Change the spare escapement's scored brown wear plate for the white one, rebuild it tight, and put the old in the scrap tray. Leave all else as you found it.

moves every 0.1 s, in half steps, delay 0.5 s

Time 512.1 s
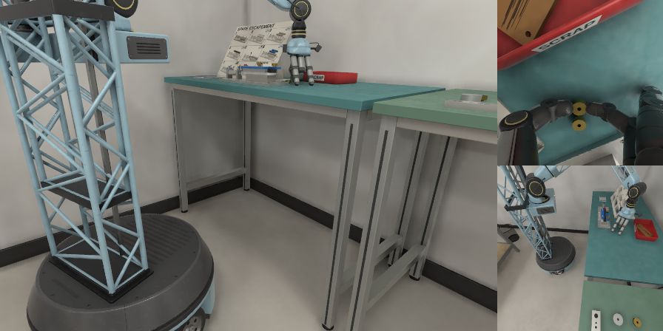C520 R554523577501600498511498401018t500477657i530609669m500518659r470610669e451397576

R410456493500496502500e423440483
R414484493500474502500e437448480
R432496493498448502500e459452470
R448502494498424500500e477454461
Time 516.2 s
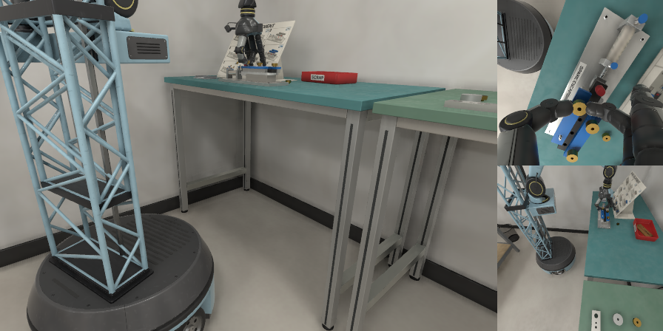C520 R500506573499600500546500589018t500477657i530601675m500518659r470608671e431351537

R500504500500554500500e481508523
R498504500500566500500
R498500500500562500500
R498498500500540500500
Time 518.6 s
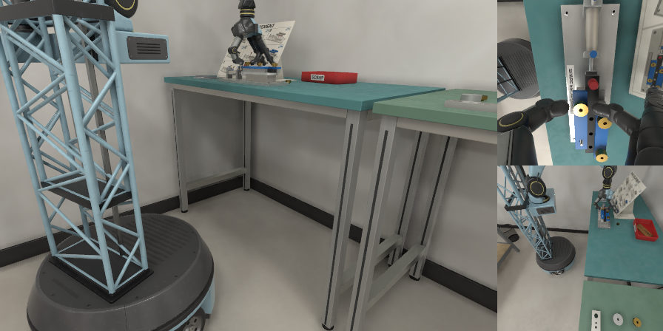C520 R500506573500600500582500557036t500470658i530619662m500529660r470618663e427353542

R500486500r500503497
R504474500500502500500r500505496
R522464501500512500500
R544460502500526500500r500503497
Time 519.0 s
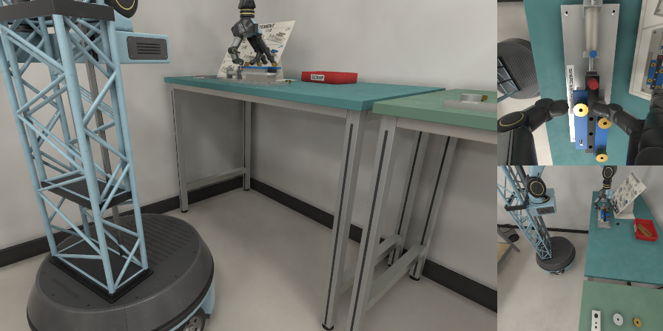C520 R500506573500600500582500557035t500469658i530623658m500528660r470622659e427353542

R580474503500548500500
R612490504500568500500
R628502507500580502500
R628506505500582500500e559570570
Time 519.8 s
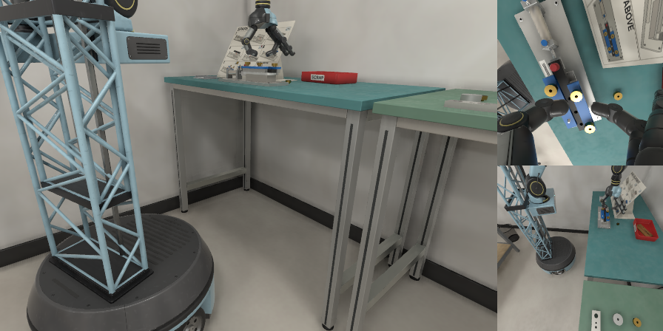C520 R522498574499600500599501513035t500469658i530625657m500528660r470625657e433359549

R514560501
R502540500
R498520498
R498510498
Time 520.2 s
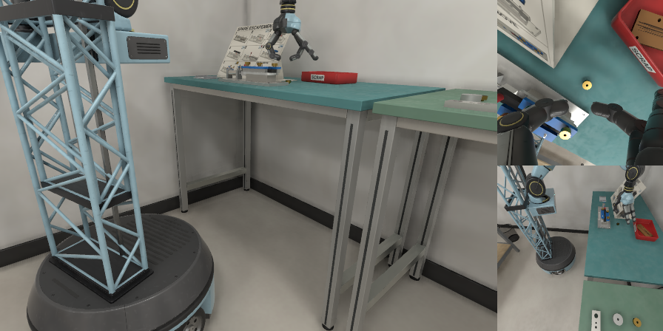C520 R543505575499600500594501467035t500469658i530625657m500528660r470625657e446375561

hold
hold
hold
R498510502
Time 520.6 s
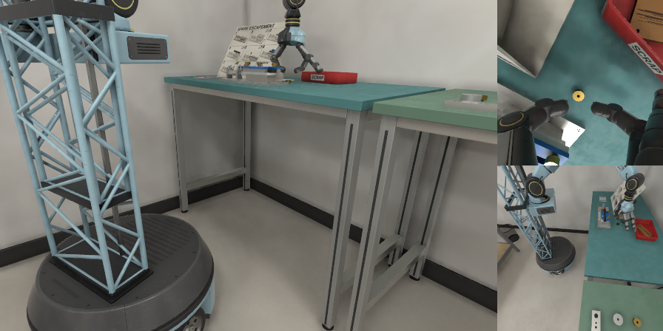C520 R545514575499600500594501466035t500469658i530625657m500528660r470625657e451380563

R498522504
R500536504
R500542502
R500536500
R500524500
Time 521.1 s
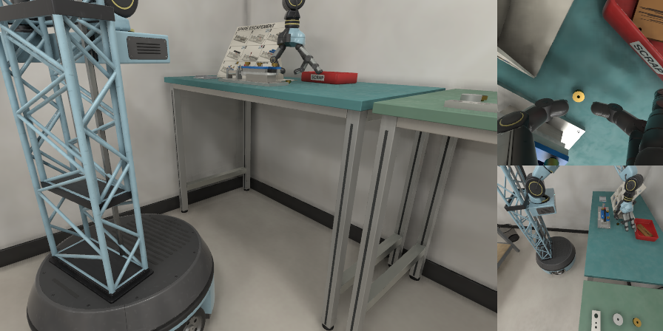C520 R545515575500600501594500466035t500469658i530625657m500528660r470625657e451380563

R500510500
hold
hold
Rt500504500m500497500
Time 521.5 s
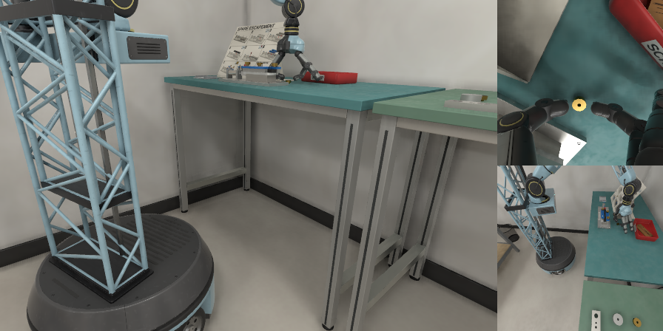C520 R545523576500600500594500466035t500469658i530625657m500528660r470625657e453383565

R500500500t500507500m500493500
Rm500495500
Rt500504500m500495500
Rt500502500m500495500
Rt500502500
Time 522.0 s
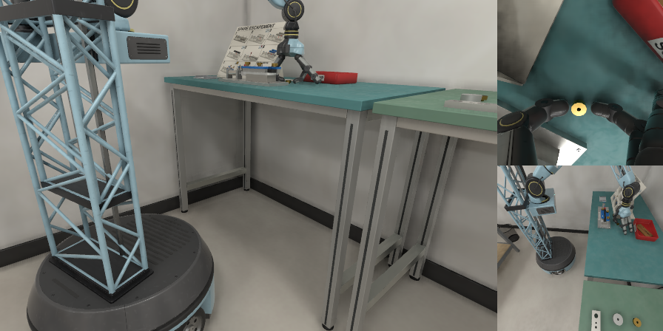C520 R545525576500600501594500466034t500470658i530625657m500528660r470625657e454385565

Rt500503500
Rt500500499i500499501m500498499r500499501
Rt500502498i500495504m500494497r500495505
Rt500505497i500493506m500490495r500493506
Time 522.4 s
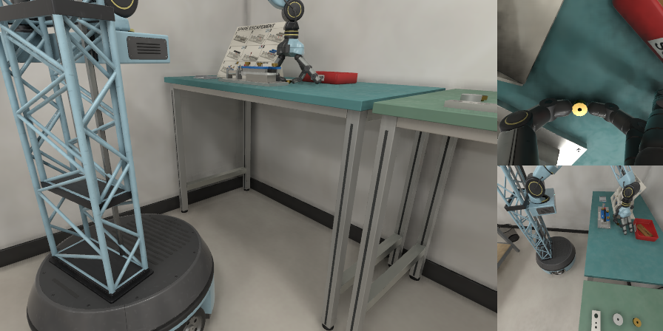C520 R545525576500600501594500466023t500475658i530625657m500522660r470625657e454385566

Ri500493506m500490495r500493506
Rt500507497i500492506m500489495r500492506
R498496500i500492506r500492506
R498484500i500492506r500492506
R498464500i500492506r500492506
R502436500i500492505r500492505
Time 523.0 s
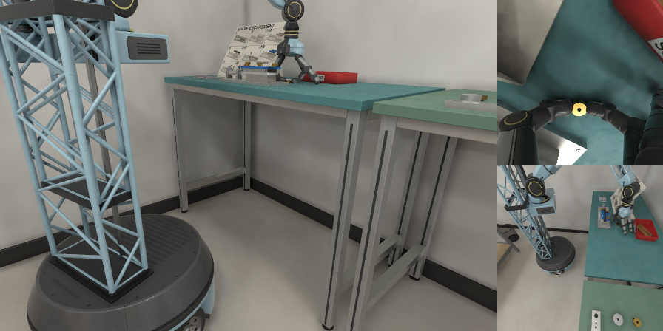C520 R545525576500600501594500466019t500476657i530620661m500518659r470621661e454385566

R498414498i500492505r500492505e471462483
R492398494500496500500i500493504r500492505e463452477
R478404487500476500500i500493504r500492504
R463426473498440500500
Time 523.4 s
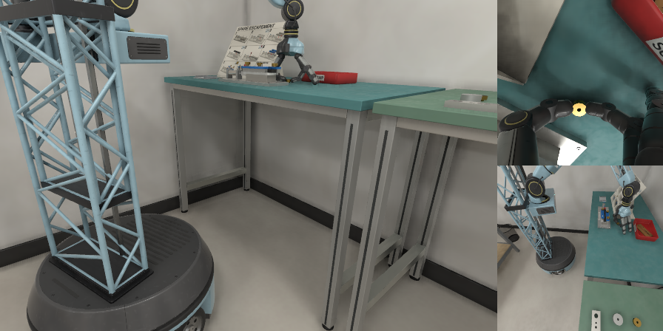C520 R545523576500600500594500466018t500477657i530614666m500518659r470614665e453384565

R450452460498412502500i500495502r500496502
R440476456498404502500r500495502
R436490453500404502500i500497501
R434498451500404502500i500496502e479450431
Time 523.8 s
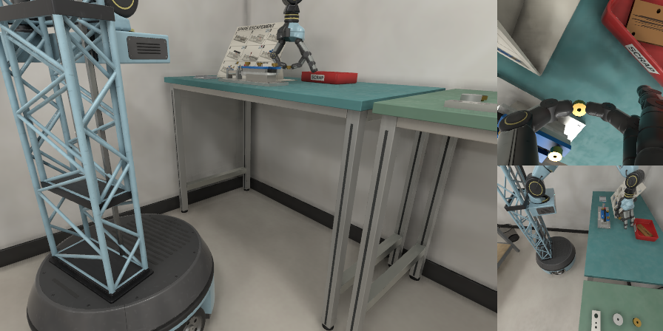C520 R544504575501600501595500469018t500477657i530604672m500518659r470604672e445372559

R434498449498404500500e478454435
R434506451498412500500e482460439
R442512458498424502500
R465522473498454502500
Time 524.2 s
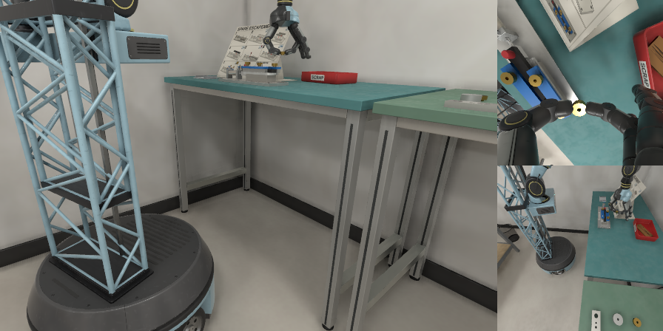C520 R535496568500600501598500520018t500477657i530598675m500518659r470599675e442361547

R486526491
R498522500
R500514502
R500508500
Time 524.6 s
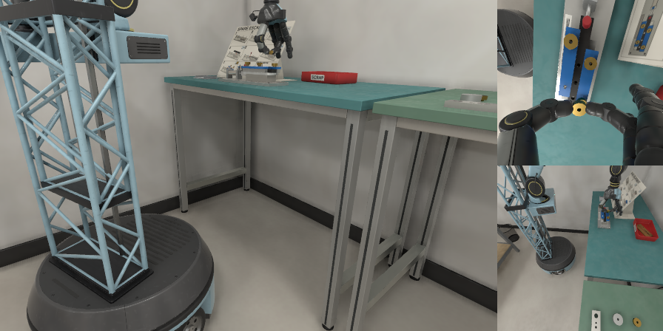C520 R521496558500600500563499578018t500477657i530595676m500518659r470595676e437351533

R500506500
hold
hold
hold
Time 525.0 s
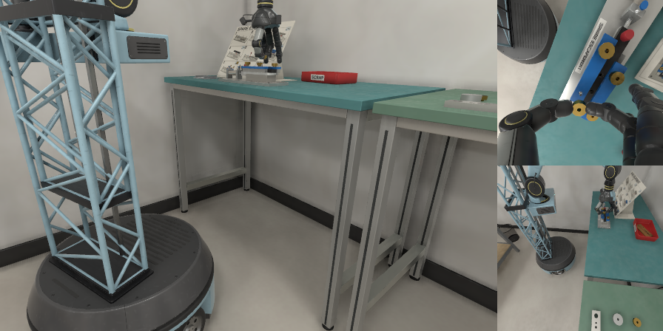C520 R516501554500600500546501589018t500477657i530594677m500518659r470595676e439350530

R492506506
R484514511
R486514509
R496510504
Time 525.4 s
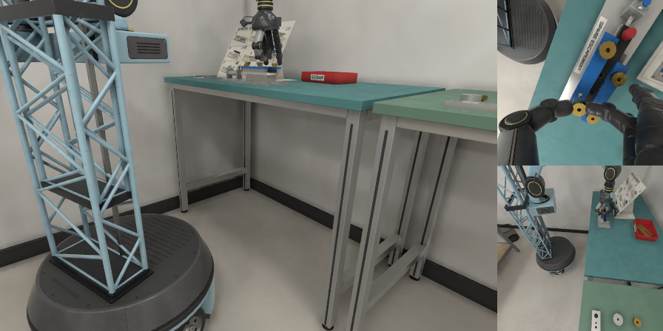C520 R516502554500600500546501589018t500477657i530594677m500518659r470595676e439351531

R502506500
R500504500
R500504500
R500504500
R500504500
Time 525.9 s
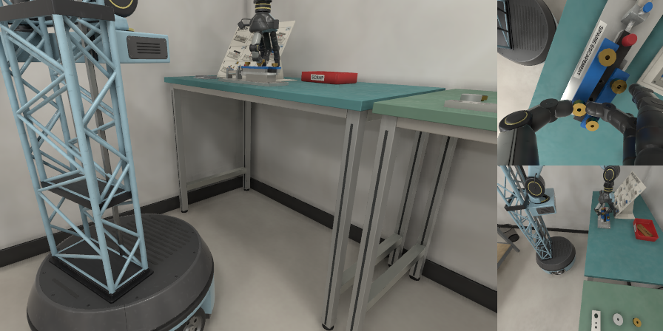C520 R514504556499600499546501589018t500477657i530594677m500518659r470595676e439351532

R498504500
R498504500
R500504500
hold
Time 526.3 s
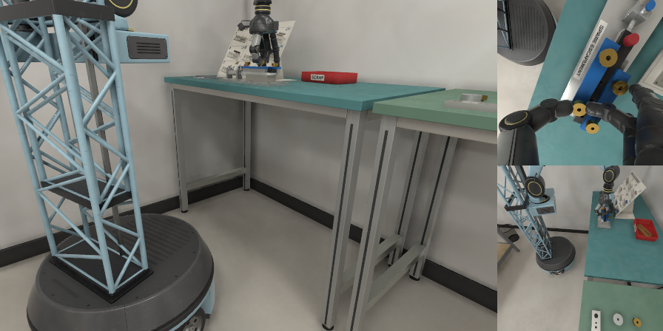C520 R514506556500600500546501589018t500477657i530594677m500518659r470595676e440352533

hold
hold
R500500500500526500500
R500500500500552500500
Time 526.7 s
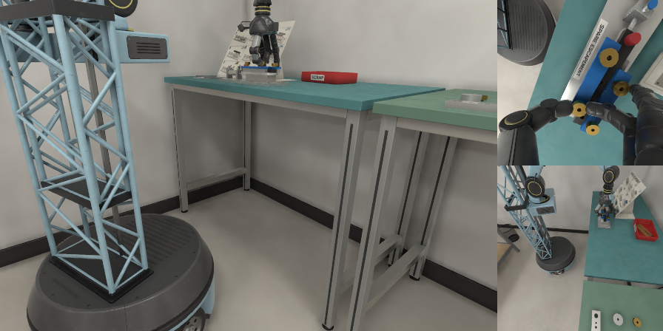C520 R514506556500600500546501589018t500477657i530594677m500518659r470595676e440352533

R500500502500566500500
R500500502500562500500
R500500502500540500500e487506520
hold
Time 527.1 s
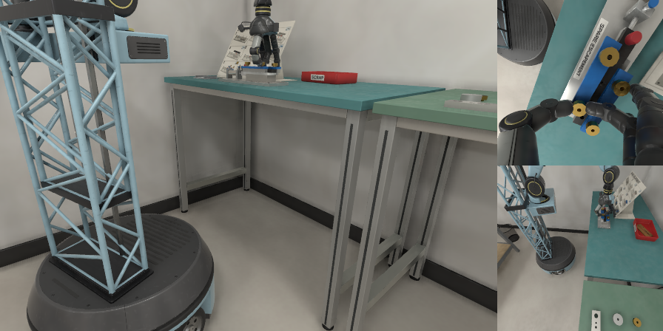C520 R514507556499600500548501588018t500477657i530594677m500518659r470595676e440352533

hold
Rt500505498m500492496
Rt500502499m500497499
Rt500499500m500500501
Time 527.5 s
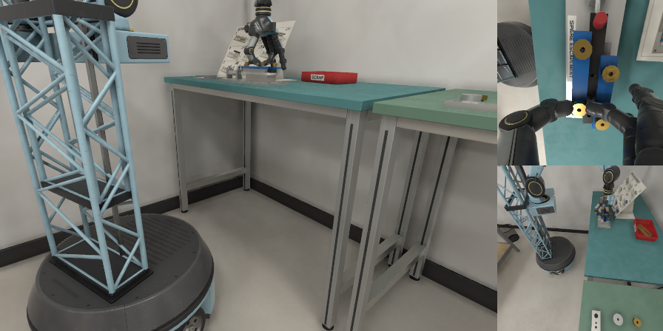C520 R514507556499600500580501560018t500477657i530594677m500518659r470595676e438353537

Rm500501500
Rt500499500
R500500500t500499500m500501499
Rt500497500m500503500
Rt500493500i500510495m500508500r500510495
Rt500492500i500517491m500508500r500517491
Rt500496500i500523486m500506500r500517490
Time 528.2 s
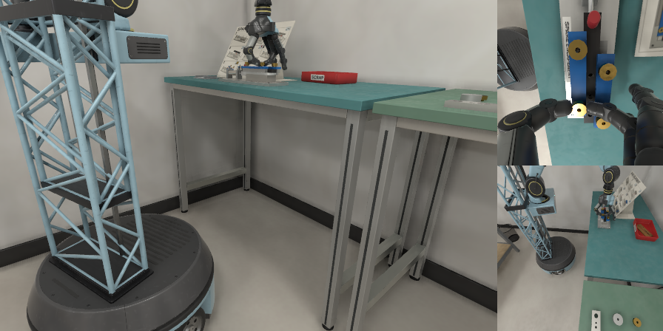C520 R514507556499600500582501558021t500475657i530594677m500520660r470595676e437354538

Ri500519487r500516489
Rt500501501i500513490r500514489
Ri500508493r500511492
Ri500505496r500507495
Ri500503497r500503497
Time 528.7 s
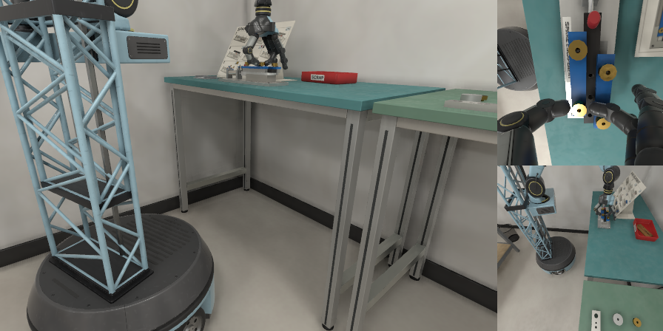C520 R514507556499600500582501558032t500470657i530602673m500526660r470603672e437354538

R500498500
R500494500r500501499
R500486500r500505496
R500478500r500505496
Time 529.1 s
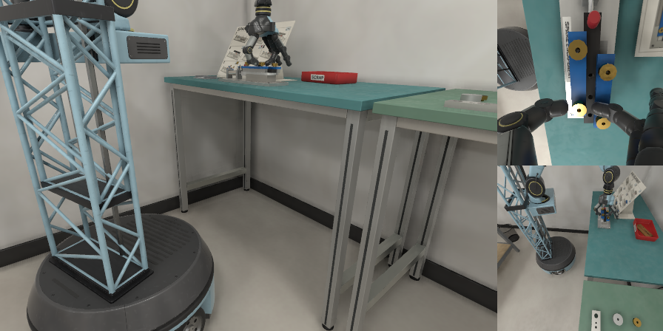C520 R514507556499600500582501558036t500469658i530621660m500528660r470621660e437354538

R500462500
R500450500
R500456500
R500470500
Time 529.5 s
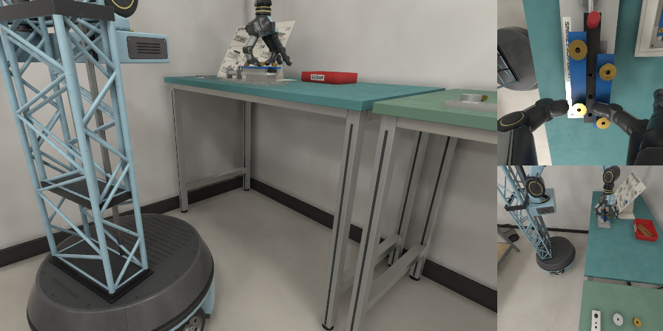C520 R514506556499600500582501558035t500470658i530624657m500528660r470621660e437353538

R500486500
R500494500
hold
hold
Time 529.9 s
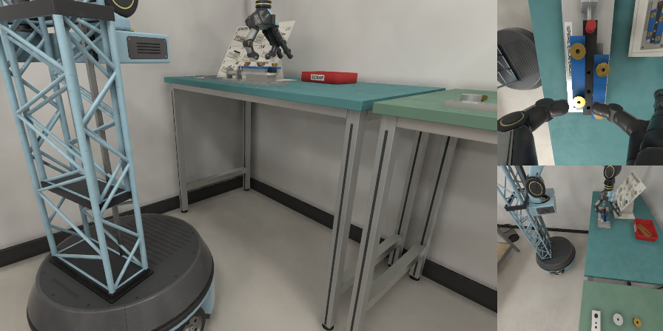C520 R514499556499600500582500558035t500470658i530624657m500528660r470624658e433351534

hold
hold
Rt500498503m500502503
Rt500486512m500515513
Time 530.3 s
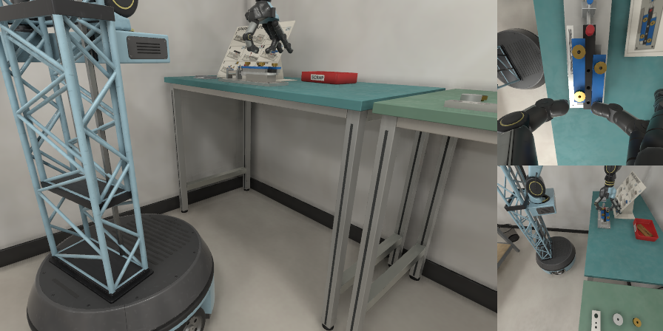C520 R514495556499600500582501558035t500470658i530624657m500528660r470624658e432349532

Rt500465520m500538520
Rt500449516m500548516
Rt500454508m500542507
Rm500529499
Rt500483497
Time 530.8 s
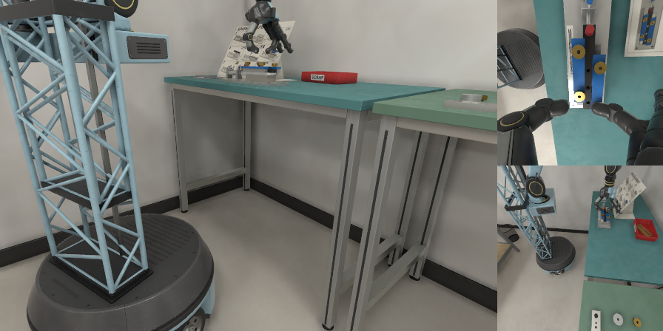C520 R514495556499600500582501558038t500469660i530624657m500530661r470624658e432349532

hold
hold
R500500500500478500500t500502500m500496500r500501499
R500500500500450500500t500506500m500493500
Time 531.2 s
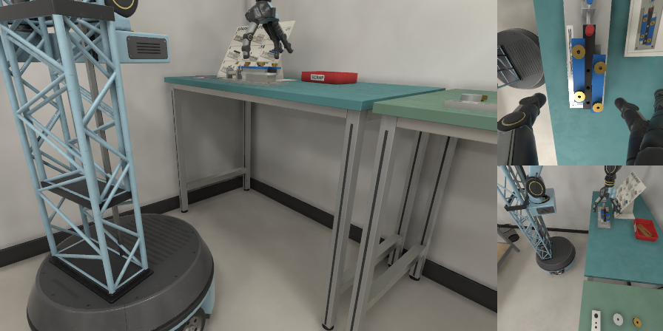C520 R514495556499600500582501558139t500419679i530624657m500581680r470624658e432349532

R500498500500426500500t500509500m500490500
R500498498500410500500t500510499m500490499e513492474
R500498498500402500500t500509499m500490499
R500498498500402500500t500508499m500490499
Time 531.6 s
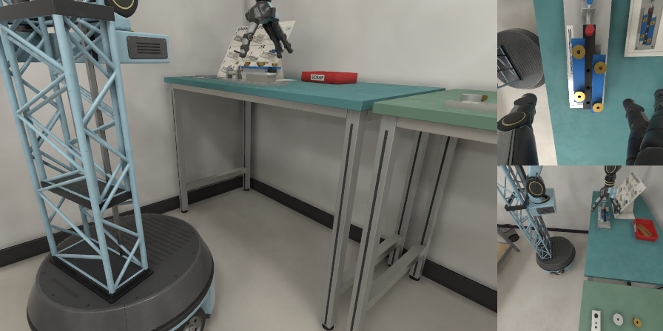C520 R514495556499600500578501562152t500409676i530624657m500590678r470623658e432349532

R502498498500404500500t500507500m500490500
R500498498500406500500t500507500m500489500
R500500500500406500500t500507500m500488500
R500498500500406500500t500507500m500488500e511498478
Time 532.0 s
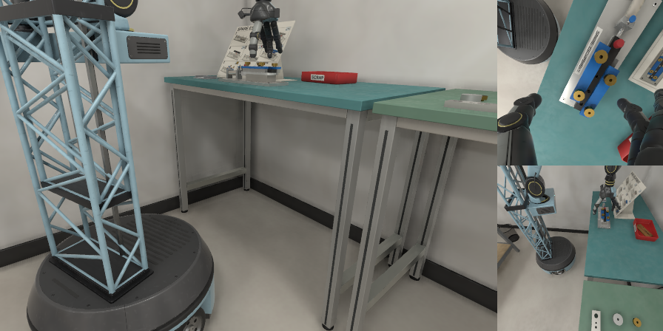C520 R514495556499600500537501593136t500419676i530624657m500578678r470623659e434348528

R502498498500406500500t500507499m500488500
R500498500500408500500t500508499m500488500
R500502498500426500500t500508500m500488500
R500506498500454500500t500509500m500488500
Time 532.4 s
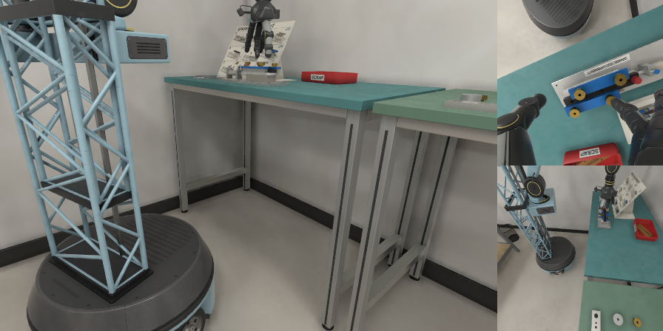C520 R514494556500600499459501591113t500428676i530624657m500564678r470623659e438346520

R500510498500478500500t500510500m500488500
R500512500t500510500m500488500
R500510500t500510500m500488500
R500506500t500509500m500488500
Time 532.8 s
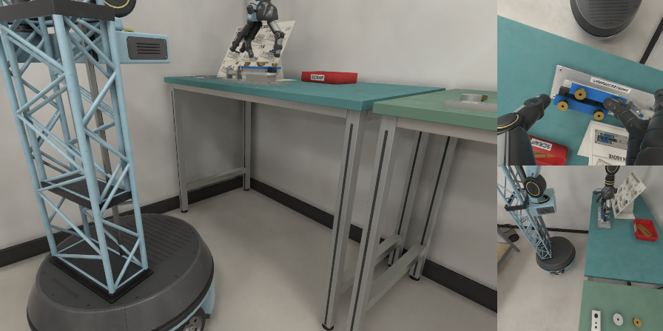C520 R515494556500600499413501549091t500436676i530624657m500550678r470623659e441346516

Rt500510500m500495500
R500502500t500511500m500495500
Rt500512500m500497500
R500500500t500512500
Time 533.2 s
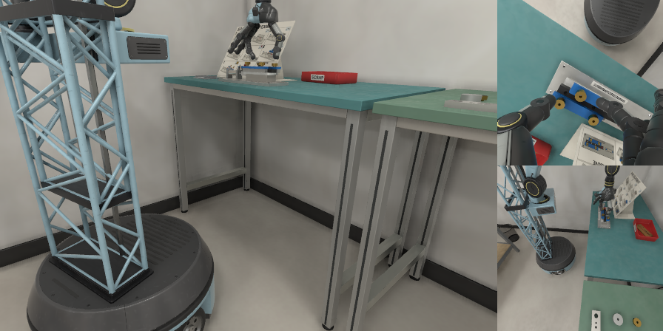C520 R515497556500600499408501540067t500446676i530624657m500536678r470623659e442346516

Rt500512500
Rt500501500m500497500
Rt500503499i500497503m500492498r500499500
Rt500502500i500501500m500499500r500502498
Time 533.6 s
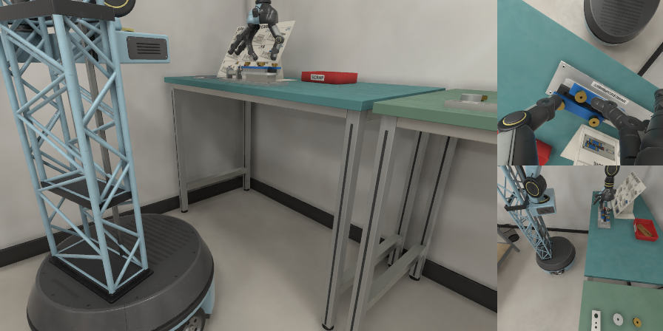C520 R515497556500600499409501540048t500458676i530624657m500529678r470623659e443346516

Rt500505500
hold
Rt500505500
Rt500502499i500499501m500496499r500503497
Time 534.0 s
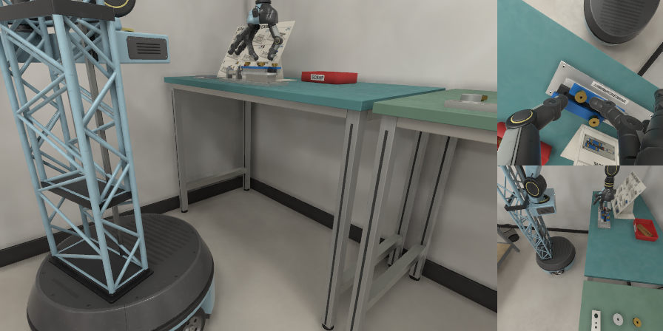C520 R515497555500600499409501540038t500465676i530624657m500526678r470623659e443346516

Rt500501500i500499500m500501500r500503497
Rm500499500
Rt500505499i500498502m500494498r500502498
Rt500509498i500495504m500487496r500498501
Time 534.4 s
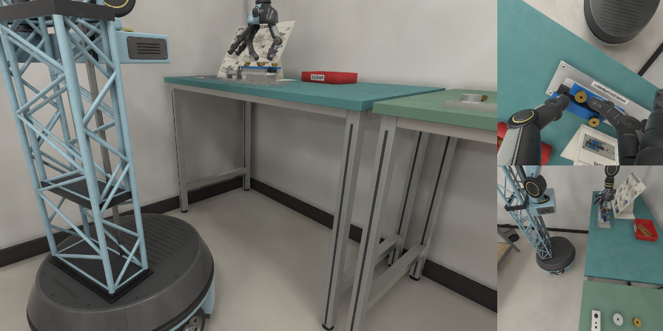C520 R515497555500600499409501541032t500470676i530625657m500525678r470622660e443346516

Rt500501501i500497503m500502501r500499500
Rt500498501i500502498r500505496
Rr500506495
R498506500r500506495
R496512500t500499500r500505496
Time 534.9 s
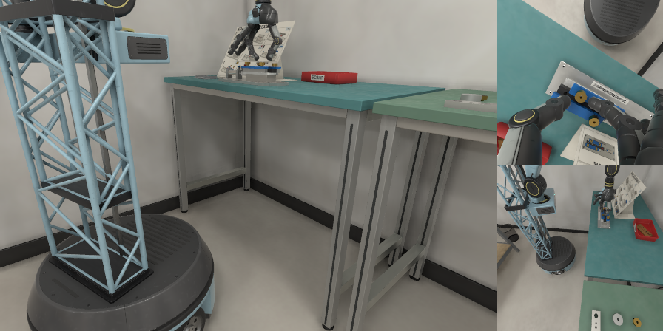C520 R515497555500600499409501541029t500471675i530624657m500524677r470621661e443346516

R496518500r500505496
R498520500
R500516500r500503497
hold
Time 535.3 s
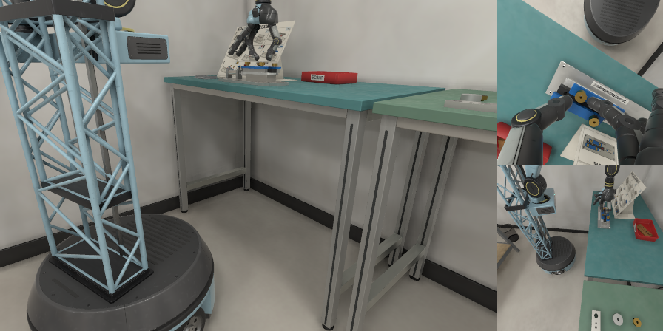C520 R515497555500600499409501541029t500473676i530624657m500525678r470619662e443346516

hold
Rr500503497
Rt500503500i500502499m500495500r500505496
Rt500507500m500493500
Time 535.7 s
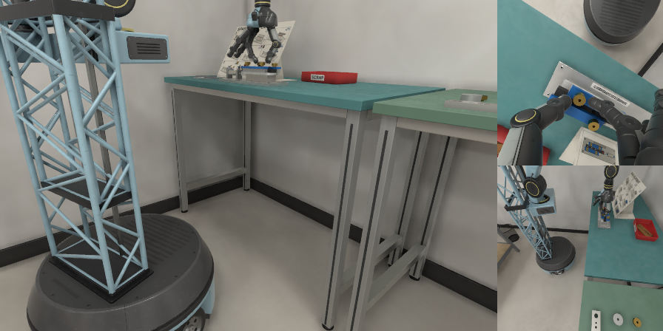C520 R514500555500600499409501541030t500472676i530625657m500525678r470623659e444347517

Rm500494500
hold
Rt500506499m500496499
Rt500509499m500494498
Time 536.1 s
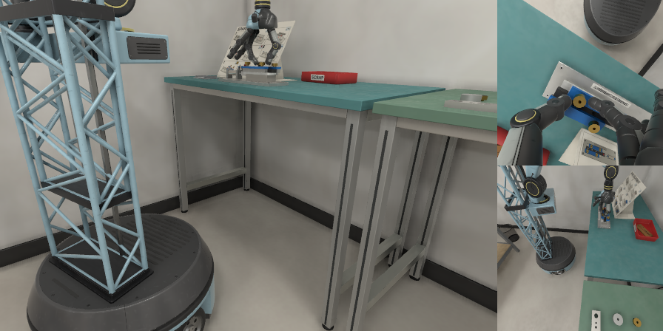C520 R514501555500600499409501541030t500472676i530625657m500525678r470622659e445348518

Rt500511499m500492498
Rt500512498m500490497
Rt500513496m500487496
Rt500513494m500485495
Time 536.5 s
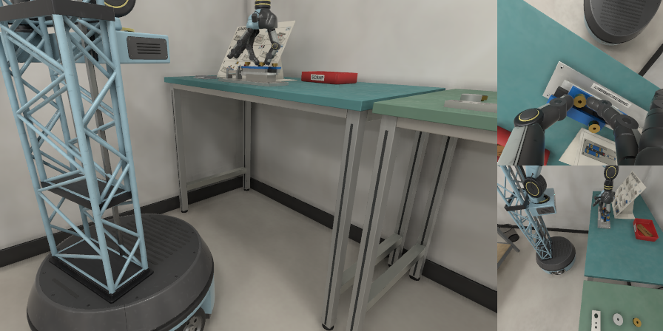C520 R514501555501600499409501541021t500477676i530625657m500521679r470627655e445348518

hold
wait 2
R498500502500540502500
R498500502500580502500e485504527
R498502502500600500500t500500499m500497499
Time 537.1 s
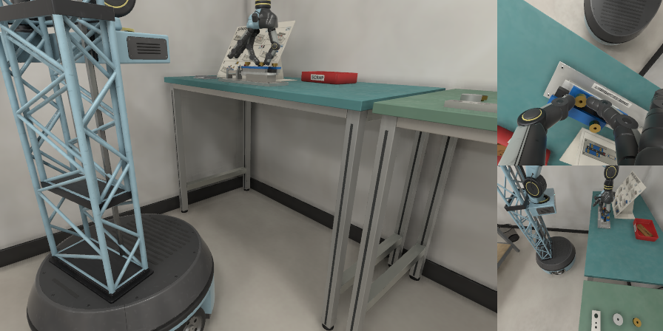C520 R515501555501600499409501541019t500479677i530625657m500521679r470627655e445348518

R498500502500602500500m500495498
R498500500500602500500m500493498
R498502500500600500500t500503499m500491497
R498502500500598500500t500506498m500489496e479506533
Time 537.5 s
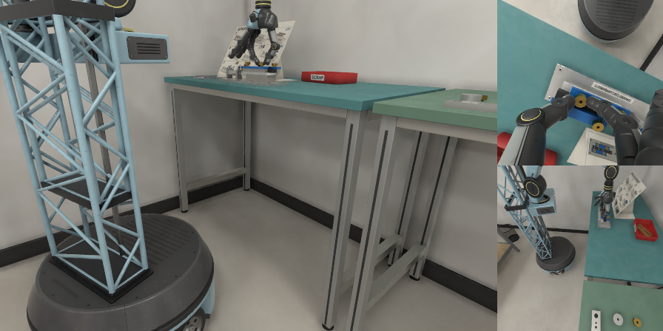C520 R515501555500600499423500564019t500479676i530625657m500521679r470627655e443348520

R500500500500598500500t500508498m500488495
R500500500500600500500t500510498m500487495
R500500498500600500500
R500500498500598500500t500502500m500499500
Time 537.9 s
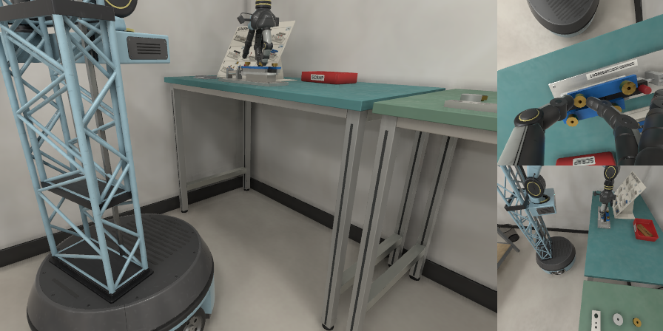C520 R514501556500600500485500599021t500477676i530625657m500520679r470627655e440349526

R500502500500598500500t500502499m500497500e476512541
R500502500500600500500t500503498m500495499
R500502500500600500500t500505498m500491498
R500502498500600500500t500506497m500489497
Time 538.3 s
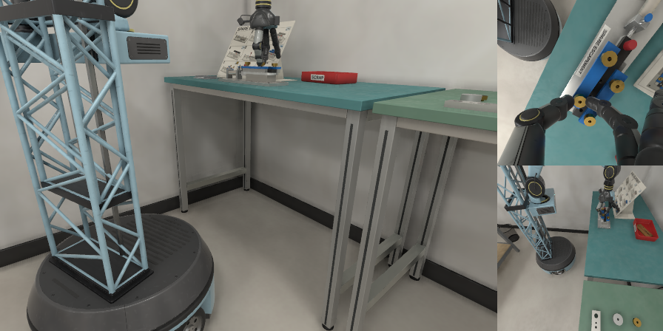C520 R514501556499600500555500584019t500478676i530625657m500520678r470627655e436351533

R500502498500602500500t500507497m500486496e472522547
R498502500498602500500t500508497m500485495
R498502500498602500500
R500502498500602500500t500501501m500497499
